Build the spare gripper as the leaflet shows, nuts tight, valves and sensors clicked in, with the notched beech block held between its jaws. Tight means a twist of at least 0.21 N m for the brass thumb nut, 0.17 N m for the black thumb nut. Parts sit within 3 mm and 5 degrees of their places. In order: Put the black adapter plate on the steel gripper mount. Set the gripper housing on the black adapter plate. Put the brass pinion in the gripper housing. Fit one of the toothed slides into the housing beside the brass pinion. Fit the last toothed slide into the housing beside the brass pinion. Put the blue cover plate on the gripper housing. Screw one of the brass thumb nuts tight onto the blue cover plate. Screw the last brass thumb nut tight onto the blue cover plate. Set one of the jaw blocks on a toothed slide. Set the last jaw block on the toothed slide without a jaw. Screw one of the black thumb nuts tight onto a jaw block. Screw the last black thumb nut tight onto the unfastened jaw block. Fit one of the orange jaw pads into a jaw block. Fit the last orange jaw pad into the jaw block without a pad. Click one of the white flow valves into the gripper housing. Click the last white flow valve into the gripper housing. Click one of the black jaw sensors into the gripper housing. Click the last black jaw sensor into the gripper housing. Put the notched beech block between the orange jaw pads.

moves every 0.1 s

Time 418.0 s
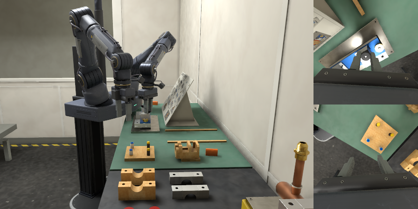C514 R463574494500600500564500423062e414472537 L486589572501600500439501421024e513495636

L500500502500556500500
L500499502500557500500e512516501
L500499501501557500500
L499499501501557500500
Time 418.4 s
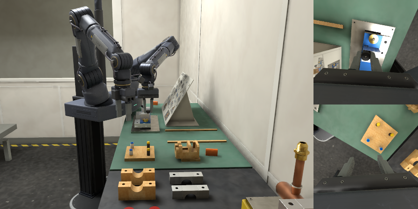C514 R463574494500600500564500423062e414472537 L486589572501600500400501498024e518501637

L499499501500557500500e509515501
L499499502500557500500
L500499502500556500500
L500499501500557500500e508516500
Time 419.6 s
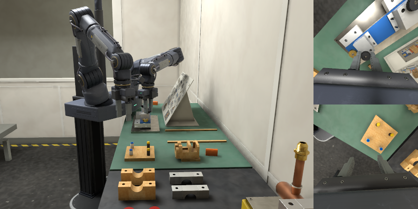C514 R463574494500600500564500423062e414472537 L486589572501600500573500568024e526516637

L499500501501558500500
L499499502501557500500e503514498
L500499501500553501500
L500499502500535501500
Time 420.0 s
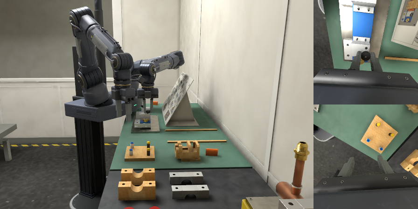C514 R463574494500600500564500423062e414472538 L486590572501600500600499495024e527521637

L500499502500514500500
hold
hold
L499499501500499500514
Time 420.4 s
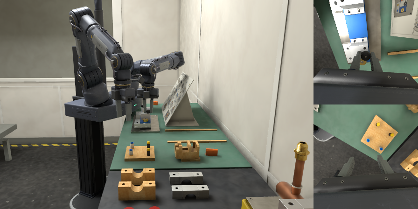C514 R463574494500600500564500423062e414472538 L486590572501600500598500483024e527522637

L499499501500499500507
hold
hold
hold
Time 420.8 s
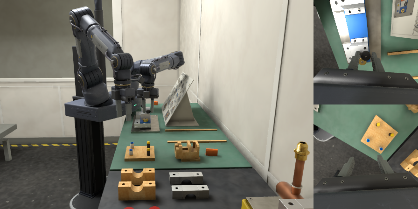C514 R463574494500600500564500423062e414472538 L486589572501600500599499483031e527521637

hold
L500500502500497500500
L500500502500478500500
L500499501500457500500e499494501
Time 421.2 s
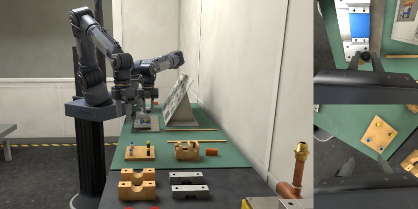C514 R463574494500600500564500423062e414472538 L486590572500600501600500494031e527521637

L499499501500445500500
L500499501500444499500e497490500
L500499501500444499500
L499499501499443500500e497491500
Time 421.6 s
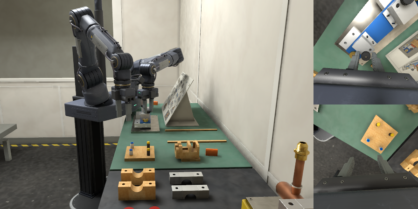C514 R463574494500600500564500423062e414472537 L486590572501600501575499566031e526517637

L499499502499443500500
L500500502500443500500e497491500
L500499501500443500500
L500499501500443500500e495490499
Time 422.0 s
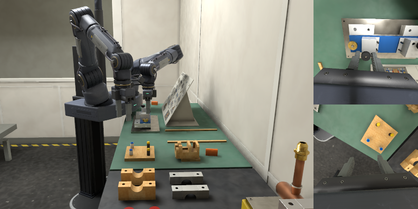C514 R463574494500600500564500423062e414472537 L486590572500600500504500600031e524512637

L499499502500443499500
L499499502500444499500e494489499
L499499501500443500500
L500500501500443500500
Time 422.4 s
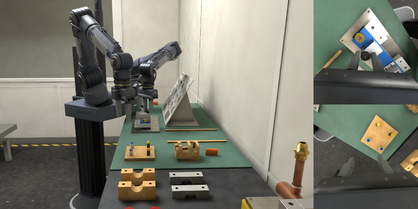C514 R463574494500600500564500423062e414472538 L486590572500600501424500565031e522507637

L500499501499442500500e493487499
L500499502499443500500
L500499502500443500500
L499499501500443500500e490487497
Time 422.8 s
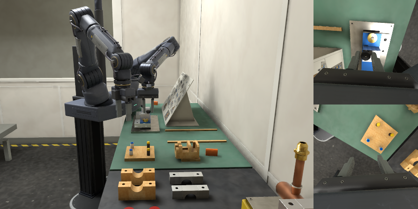C514 R463574494500600500564500423062e414472537 L486589572500600501401501490031e518501637

L499499501500443500500
L500500501500443500500e490488498
L500499501500443500500
L500499501500442499500e489487498
